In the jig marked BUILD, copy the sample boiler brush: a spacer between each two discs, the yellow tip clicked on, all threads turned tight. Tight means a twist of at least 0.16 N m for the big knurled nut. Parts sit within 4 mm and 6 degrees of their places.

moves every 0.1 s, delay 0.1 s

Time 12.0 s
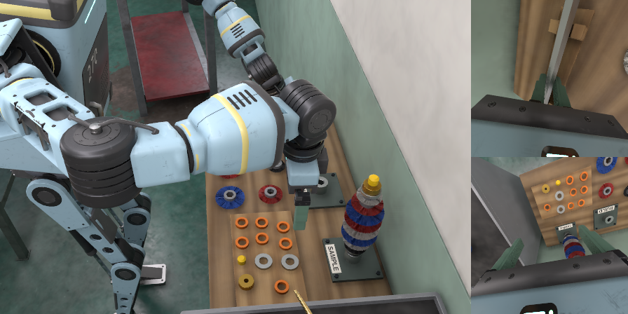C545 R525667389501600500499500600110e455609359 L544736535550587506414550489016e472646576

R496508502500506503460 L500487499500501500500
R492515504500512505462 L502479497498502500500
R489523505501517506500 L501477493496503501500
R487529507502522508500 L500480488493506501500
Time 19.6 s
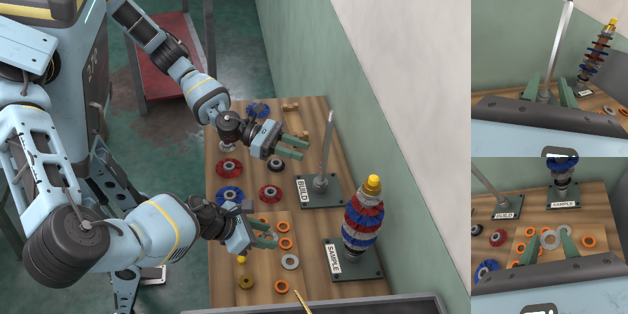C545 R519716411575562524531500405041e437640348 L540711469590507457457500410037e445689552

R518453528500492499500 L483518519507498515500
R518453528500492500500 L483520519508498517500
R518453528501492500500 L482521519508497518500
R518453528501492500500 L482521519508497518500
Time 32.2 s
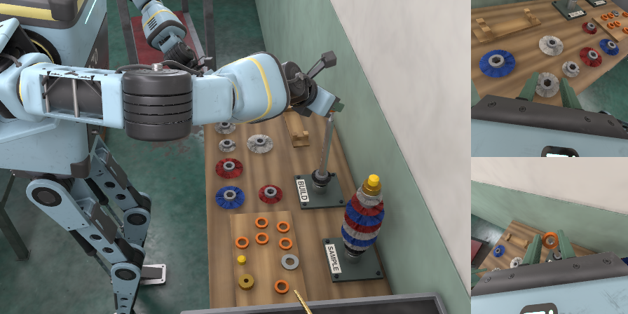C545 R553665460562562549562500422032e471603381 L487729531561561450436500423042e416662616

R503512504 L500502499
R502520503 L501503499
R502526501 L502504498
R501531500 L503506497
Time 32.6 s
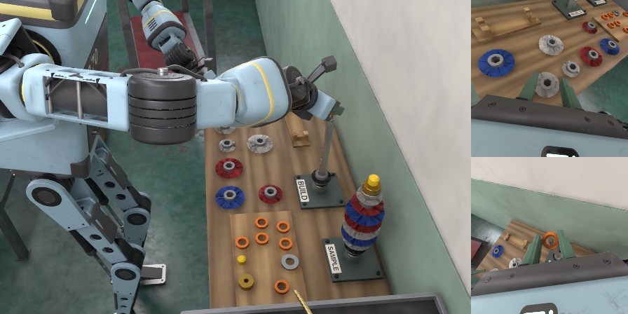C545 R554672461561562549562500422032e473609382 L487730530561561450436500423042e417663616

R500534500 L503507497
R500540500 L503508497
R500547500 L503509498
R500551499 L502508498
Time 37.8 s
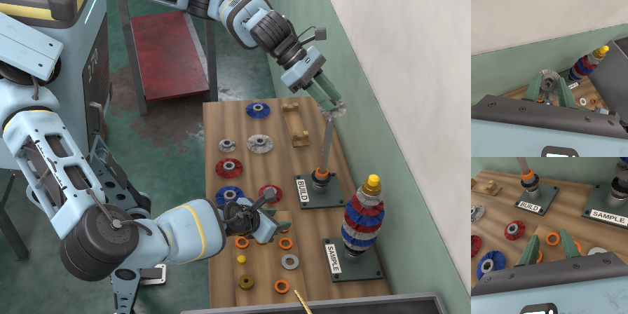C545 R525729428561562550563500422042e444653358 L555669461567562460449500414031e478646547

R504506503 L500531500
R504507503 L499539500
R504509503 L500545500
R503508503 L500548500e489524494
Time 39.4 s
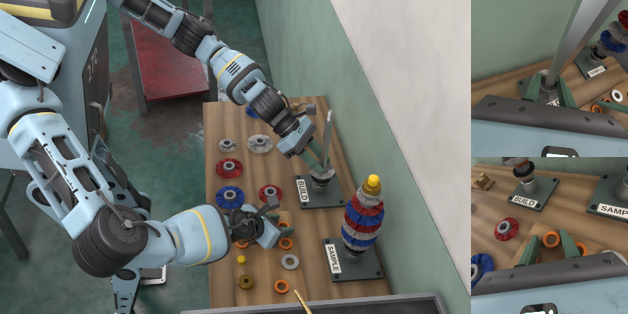C545 R527737430561562550563500422042e446659363 L555717460567562459449500414031e468666538

R500500500500500500463
hold
R501498500 L500499500
R500492500 L495497503
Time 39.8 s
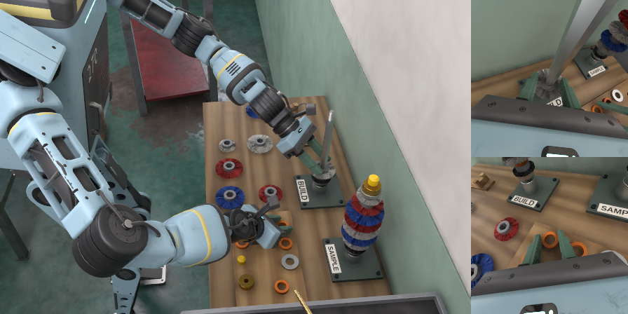C545 R527738430561562550563500422032e446659362 L555717461567562459449500414042e468666539

R501484501 L488495507
R503470504 L477492513
R506458507 L467489516500499500500
R510451511 L461494513500497500500
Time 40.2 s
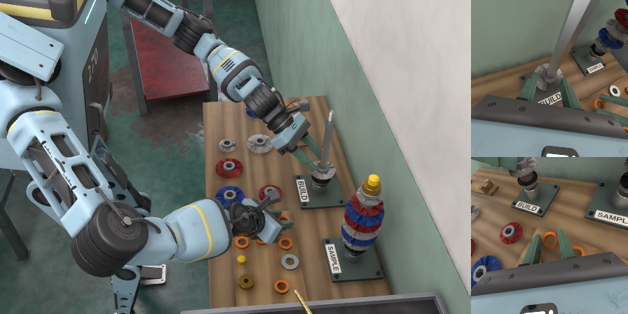C545 R528728431561561550563500422032e448650359 L547715465568562460449500414042e465670551

R513449515500500500500e515466498 L458502505500496500500
R515448516 L455509496501494500500
R515448517 L452514491501491500500
R515447517 L450516488500490500500e472528488
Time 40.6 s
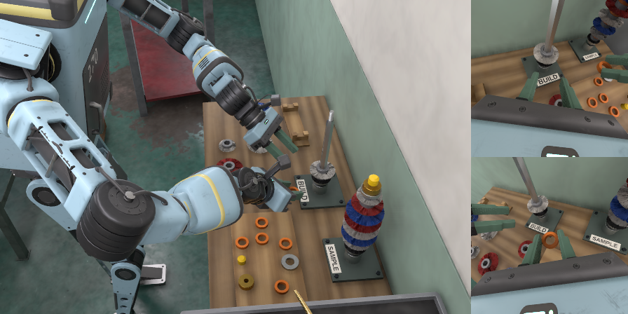C545 R533706437561561549563500422032e455635359 L529716466570562465456500410042e457679554

R515448517 L450517488500491500500e470527486
R515447517 L450517489500491500500
R515449517 L451517489500491500500
R516451518 L454516489500491500500
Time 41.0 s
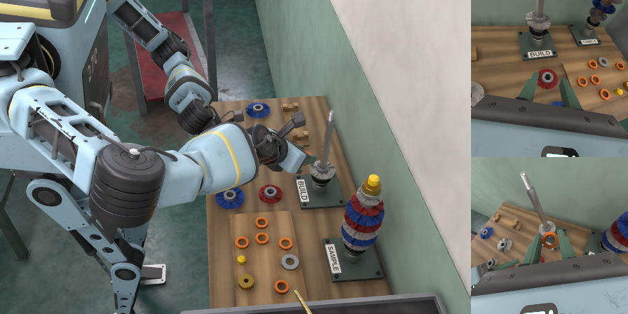C545 R540683444561562550563500422032e461617364 L507723461575562475469500405042e444690548

R518456520e512471518 L460514491500492500500
R522468525e516481524 L471510493501495500500
R524481529e519488529 L482506496501497500500
R521492524e517494525 L492503499
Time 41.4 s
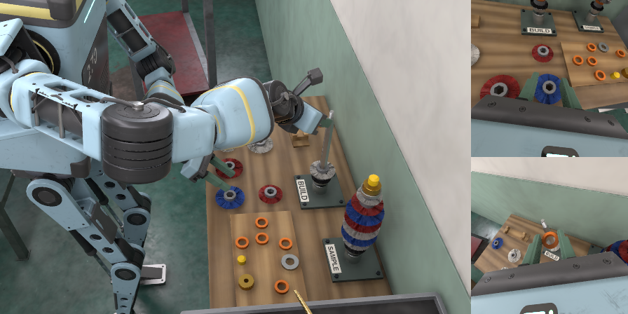C545 R548667454561562550563500422032e468608374 L492728457577562483478500402042e436694542

R515497516e511499517 L498501500
R507500507e505501508
Re501500502
hold
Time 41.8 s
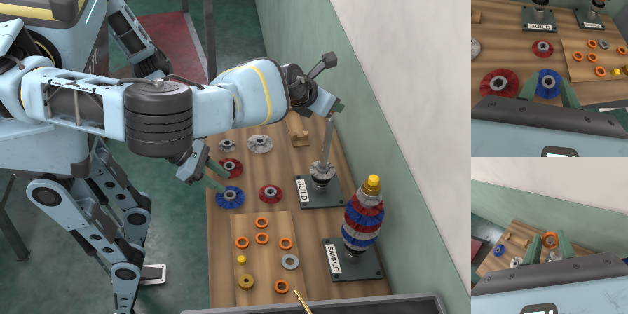C545 R553665460561562549563500422032e471607379 L491729457577562484479500402042e436695542

L500501500
R500501501
R501506502 L501501500
R501513504 L501502499
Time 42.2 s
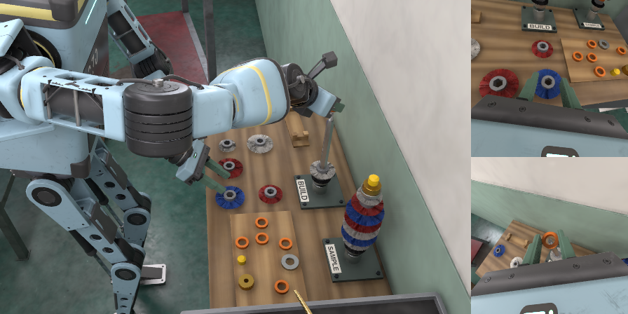C545 R553666460561562550563500422032e471608379 L491729457577562483479500402042e436695542

R501522504 L502504499
R501530502 L503505499
R500535500 L505508498
R500538500 L506509497
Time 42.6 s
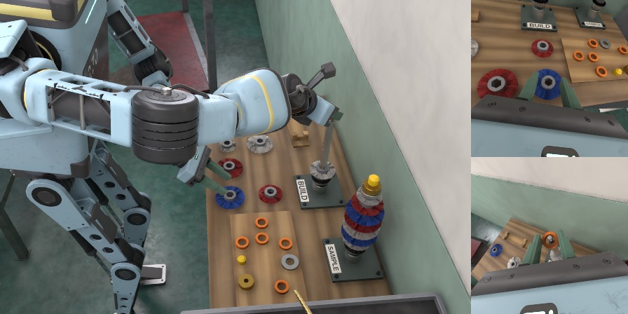C545 R554677461561562550563500422032e473616381 L492731457577562484479500402042e436695541

R500545499 L505509498
R500551500 L504508499
R499553500 L503508500
R499551500 L502507500
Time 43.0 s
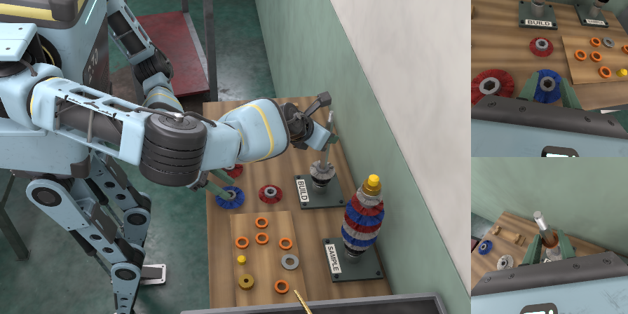C545 R554697461561562550563500422032e473632383 L494735456577562484479500402042e436695540

R500542499 L500507499
R500532500 L500506499
R499522500 L500505500
R499515500 L500503500
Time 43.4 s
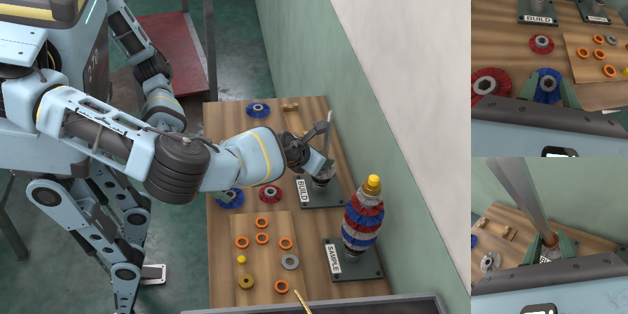C545 R554713461561562550563500422032e472643387 L494737456577562484479500402042e436695539

R500507500
hold
hold
R499502499500500500510 L500501500500500500460
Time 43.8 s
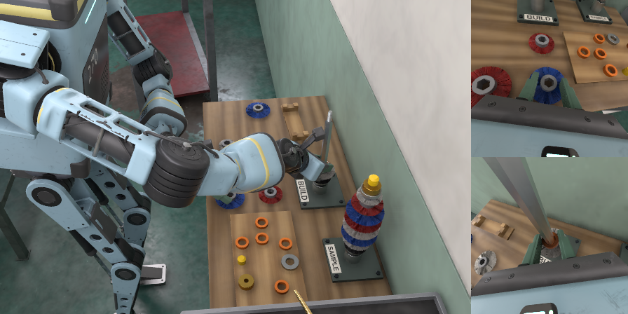C545 R554715461561561550563500422032e472644387 L494738456577562483479500402042e436695539

L500500500500500500460
R500501500 L500500500500500500460
hold
hold
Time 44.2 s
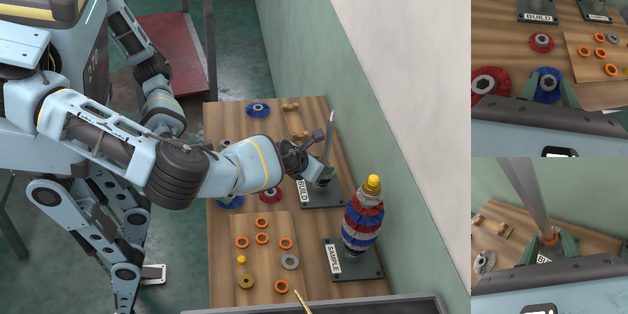C545 R554716461562561550563500422042e472645387 L494738456577562483479500402042e436695539

L500500500500500500460
hold
hold
R499499500 L500499500
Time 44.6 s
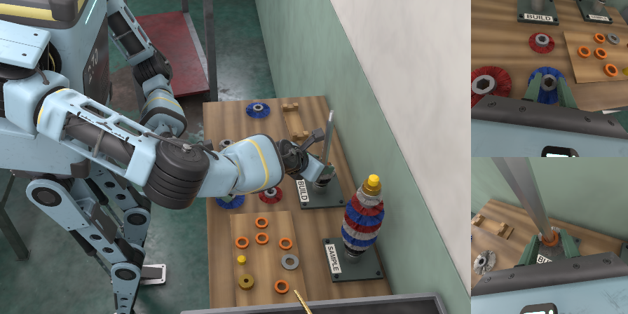C545 R554716461561561550563500422042e472645387 L494738456577562483479500402031e436695539

R495497496 L500493500
R489495490 L501484502
R478493481 L504473507
R469492473 L508466515500502500500
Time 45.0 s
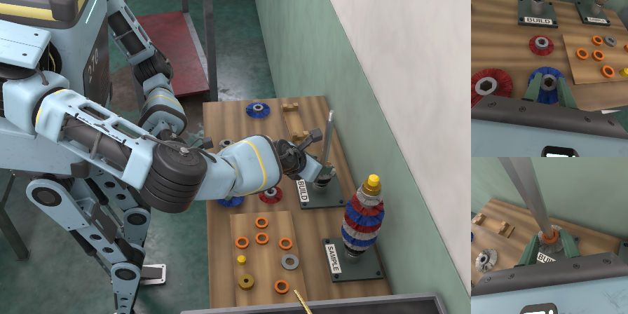C545 R550714458562561550563500422042e468645380 L494733457577562483479500402031e437694542

R464497466 L514463525500503500500
R462507464 L518464532500504500500
R463515463 L522462531500505500500
R465519463 L525459526500505500500
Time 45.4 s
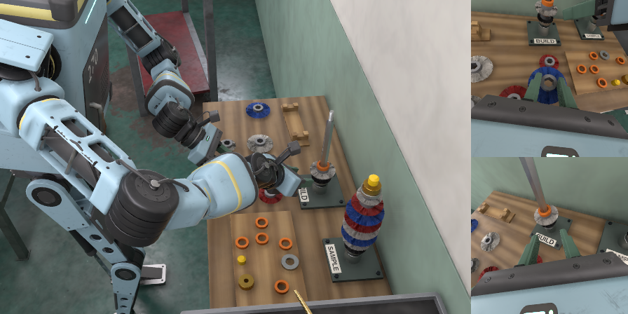C545 R534715444562561549563500422042e454647363 L500718468576562479474500404031e444690556

R465522462 L527456515500505500500
R464522462 L529455504500506500500
R466520464 L530455493500506500500
R470518468 L530455486500505500500
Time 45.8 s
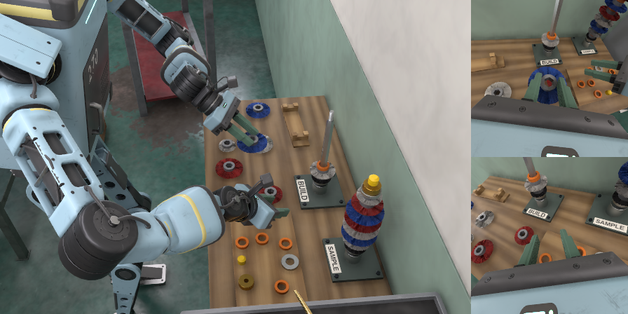C545 R519723428562561550563500422042e438650352 L512698473574562473466500406031e455680560

R478514476 L529455484500505500500
R486509485 L529455484499505500500
R494504494 L529456484499505500500
L531456484500505500500
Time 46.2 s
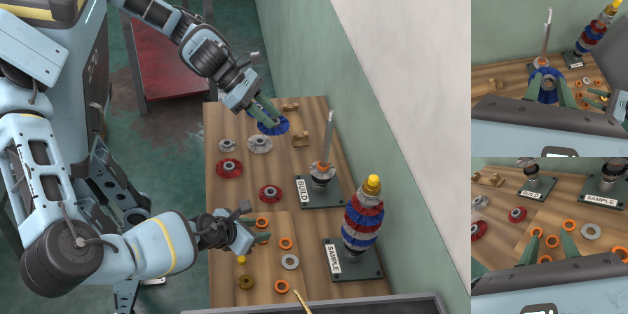C545 R511729419562561550563500422042e430651349 L525679466572562467459500409031e467668553

L535463487500505500500
L540471491499505500500
L544483497499504500500e510479489
R500500500 L544492502500503499500e507484490
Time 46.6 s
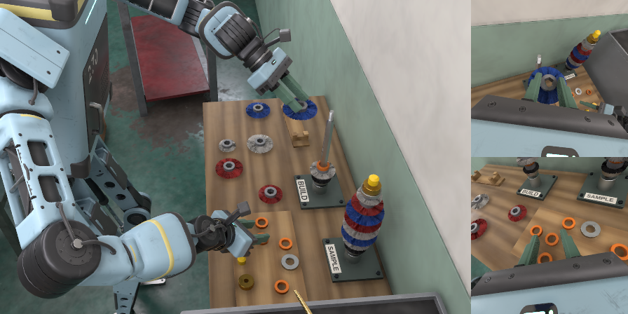C545 R511729419562561550563500422042e430651349 L541664461569562462452500412031e474656547

L534499504500502499500
L521503503
L510501502
hold
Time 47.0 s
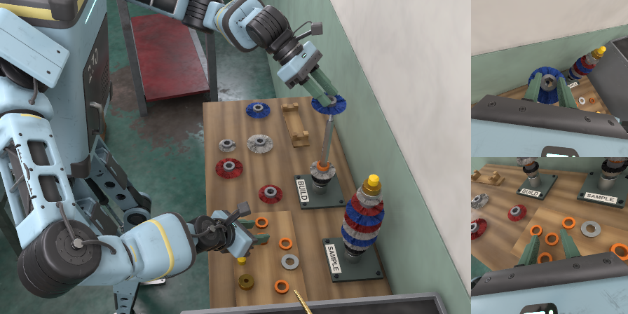C545 R511729419562561550563500422042e430651349 L554663462568562460450500413031e475653544

hold
L500501500
L500502499
R500501500 L501506497500501500500
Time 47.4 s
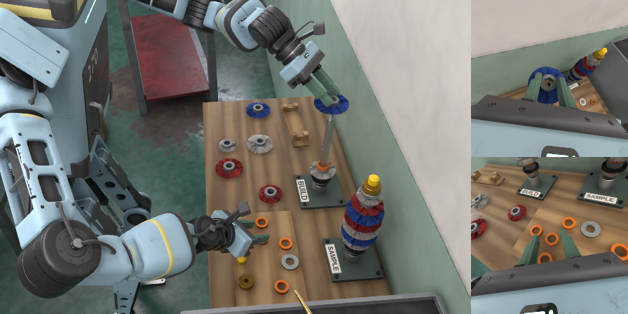C545 R511729419562561550563500422042e430651349 L554664462568562461450500413031e475653544

R501502501 L502512496
R502504502 L502520497
R503505502 L501527498
R504507503500500501500 L501532500
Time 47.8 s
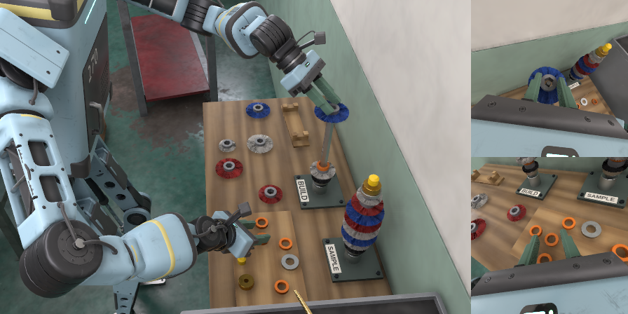C545 R512730419562561550563500422042e431652350 L555672461568562460449500414031e474656543

R504508504 L500536500
R504509504 L500543500
R503509503 L499549500
R502508501 L499550500
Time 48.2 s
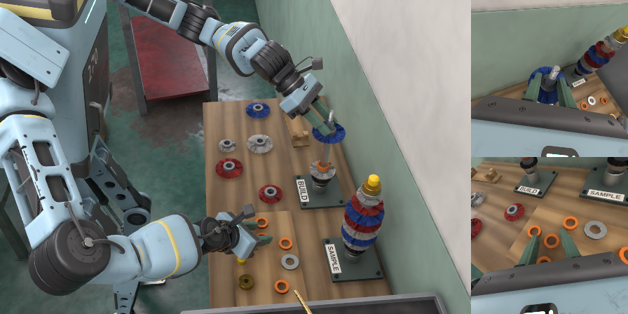C545 R513734421561562550563500422042e433655352 L555690461568562460449500414031e470663543

R501506501 L499549500
R501506501 L500540500
R501506501 L500530500
R500504500 L499521500e494508494
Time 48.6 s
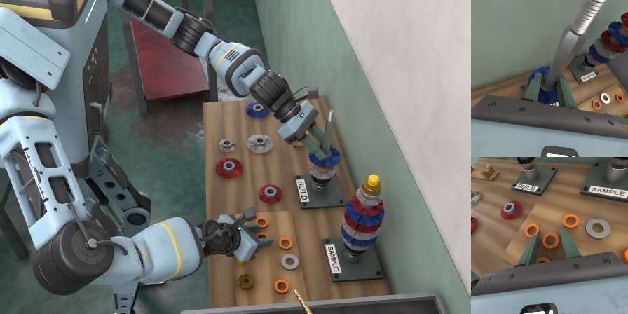C545 R514737421561561550563500422042e433657353 L555707461568561460449500414031e466668540

R500503500 L499514500e495506495
L500506501
L500502501
hold
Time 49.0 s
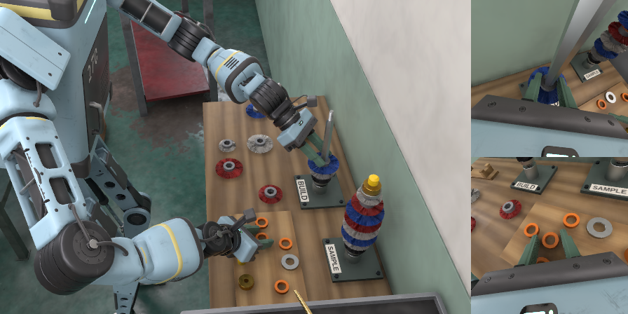C545 R514737421561561550563500422042e433658354 L555711461568561460449500414031e465670539

R499500500500500500460 L500502500500500501512
R500500500500500500460
R501500500500500500466
L500500501
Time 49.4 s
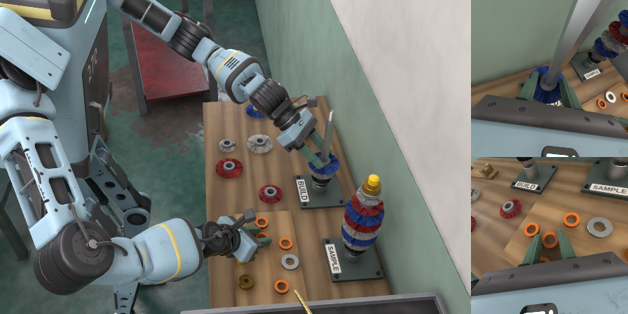C545 R514737421561561550563500422032e433658354 L555711460568562460449500414043e465669538

R500499500 L499500501
R500494500 L495498503
R501485500 L489495507
R504472503 L479491514
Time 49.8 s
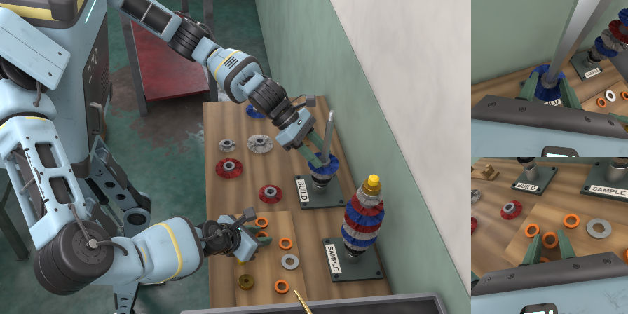C545 R514734421561561550563500422032e434656353 L552710462567562460449500414043e465671542

R509462508 L470490521
R515456515e516473497 L466497528
R519455519e519474501 L467505533500501500500
R520456521e523473505 L469514537
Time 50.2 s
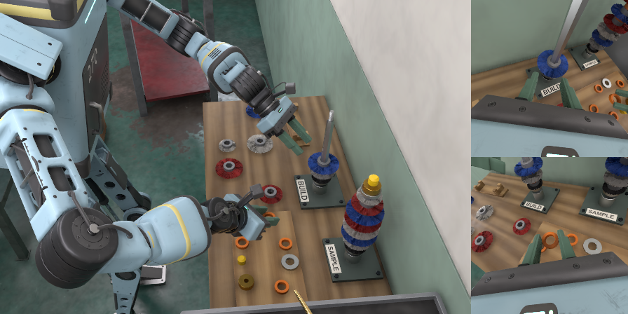C545 R519717427561562550563500422032e440644351 L539709473567562460449500414043e458677559

R522455521 L472519539500501500500
R522455521 L473524541500501500500
R521455522 L474523540e470508539
R522455521 L473523540500501500500e469506537
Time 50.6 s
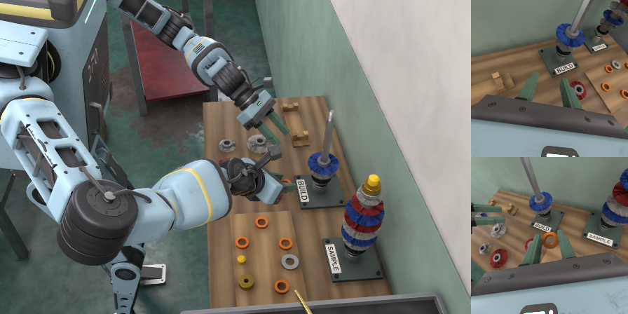C545 R528698436561562550563500422032e450632355 L527718490567562459448500415043e446681576

R522455521 L473523540e470502536
R522455521 L476521537500501500500e472498533
R522456522 L479518533500502500500e475496527
R524458523500500499500 L484514525e481496520
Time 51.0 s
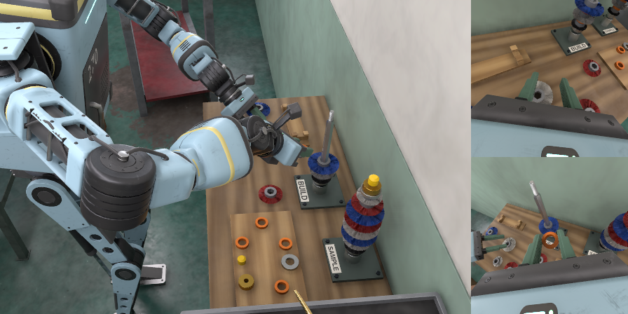C545 R538678445561562550563500422032e458619361 L516727506566562457446500416043e434681591

R525464525e519480523 L489509515
R527474527e521487527 L495505506
R528483528
R522494522
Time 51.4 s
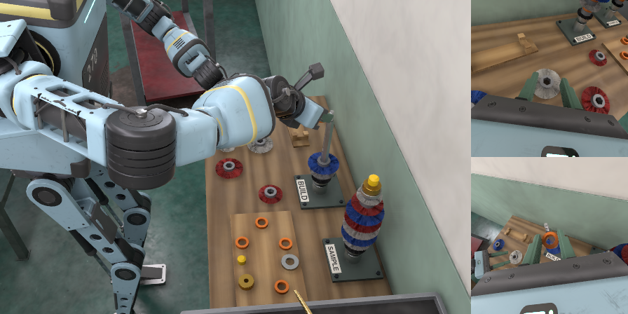C545 R549667456561562550563500422032e467612373 L513729510566562457446500416043e431680594

R514498514
R507500506 L500499500
hold
L500500500
